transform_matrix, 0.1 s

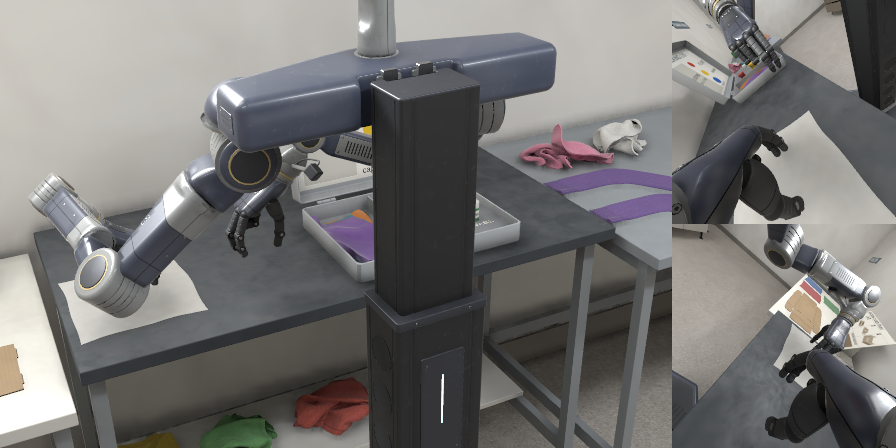R 302 124 116, 0 0 -100, 1 100 0, 57, tips 15 11 125, 24 83 126, 7 83 125, -10 40 66, -21 39 60. L 394 363 52, -1 -1 -100, 2 100 -1, 66, tips 15 -6 124, 23 -88 125, 6 -88 125, -10 -40 66, -22 -39 60. Base. Camera -1145 629 924, 81 -38 -45, -44 -90 -3
right matrix: -1.000 0.013 -0.002 0.302 0.013 1.000 0.004 0.124 0.002 0.004 -1.000 0.116; gripper: 0.057; thumb: 0.015 0.011 0.125; index: 0.024 0.083 0.126; middle: 0.007 0.083 0.125; ring: -0.010 0.040 0.066; little: -0.021 0.039 0.060
left matrix: -1.000 0.019 -0.014 0.394 0.019 1.000 -0.005 0.363 0.014 -0.005 -1.000 0.052; gripper: 0.066; thumb: 0.015 -0.006 0.124; index: 0.023 -0.088 0.125; middle: 0.006 -0.088 0.125; ring: -0.010 -0.040 0.066; little: -0.022 -0.039 0.060
base: 0.000 0.000 0.000

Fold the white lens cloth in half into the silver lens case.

right matrix: -1.000 0.014 0.001 0.307 0.014 1.000 0.010 0.157 -0.001 0.010 -1.000 0.110; gripper: 0.061; thumb: 0.015 0.009 0.125; index: 0.024 0.084 0.126; middle: 0.007 0.084 0.125; little: -0.021 0.039 0.059
left matrix: -1.000 0.019 -0.011 0.411 0.019 1.000 -0.004 0.363 0.011 -0.004 -1.000 0.052; gripper: 0.067; index: 0.023 -0.087 0.125; little: -0.021 -0.039 0.060
